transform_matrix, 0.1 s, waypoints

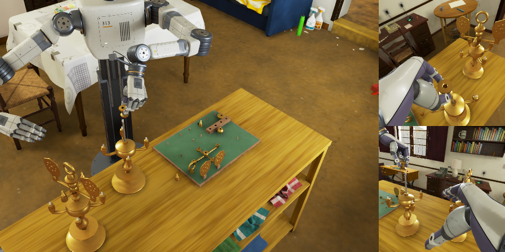R 551 -426 1178, 2 69 -72, 79 44 44, 96, tips 15 -12 123, 21 106 124, 4 106 125, -13 107 122, -28 104 102. L 608 -97 1229, -1 -41 -91, -100 1 0, 7, tips 15 -28 124, 17 -56 125, 6 -45 63, -10 -43 56, -22 -42 51. Base. Camera 1721 -324 2156, -68 31 -66, 38 93 4
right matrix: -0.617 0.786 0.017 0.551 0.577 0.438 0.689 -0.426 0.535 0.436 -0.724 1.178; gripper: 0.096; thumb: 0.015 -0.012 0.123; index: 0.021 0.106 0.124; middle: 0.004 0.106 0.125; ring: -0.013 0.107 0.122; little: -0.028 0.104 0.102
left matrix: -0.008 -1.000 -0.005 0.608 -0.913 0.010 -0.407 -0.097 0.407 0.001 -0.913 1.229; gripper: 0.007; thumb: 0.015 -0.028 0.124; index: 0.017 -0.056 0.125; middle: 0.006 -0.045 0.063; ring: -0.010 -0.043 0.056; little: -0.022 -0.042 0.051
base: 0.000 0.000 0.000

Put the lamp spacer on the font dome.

right matrix: -0.612 0.790 0.015 0.551 0.586 0.441 0.680 -0.425 0.531 0.425 -0.733 1.178
left matrix: -0.012 -1.000 -0.001 0.610 -0.910 0.011 -0.415 -0.103 0.415 -0.004 -0.910 1.227; gripper: 0.000; thumb: 0.017 -0.039 0.122; index: 0.018 -0.046 0.121; ring: -0.010 -0.043 0.055; little: -0.021 -0.041 0.052
base: 0.000 0.000 -0.001
